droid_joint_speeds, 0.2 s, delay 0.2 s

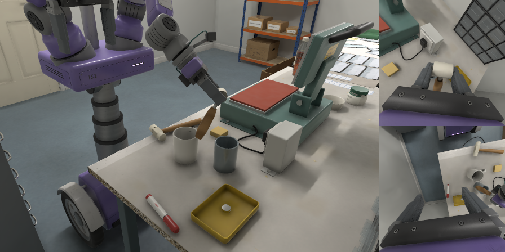R joints -8 27 -19 74 -11 77 -6, 504 -293 397, 0 0 -100, 0 100 0, 94. L joints -30 67 -6 69 -74 48 -61, 657 -25 235, 65 31 -70, 59 -78 21, 47. Torso joints 269. Camera 1049 -575 534, -58 64 -50, 74 68 1

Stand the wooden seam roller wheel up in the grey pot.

[0.00, 0.01, 0.00, -0.01, 0.00, 0.00, 0.00, 0.00, -0.05, 0.24, -0.23, -0.25, -0.25, 0.12, -0.16, 0.60, 0.000]
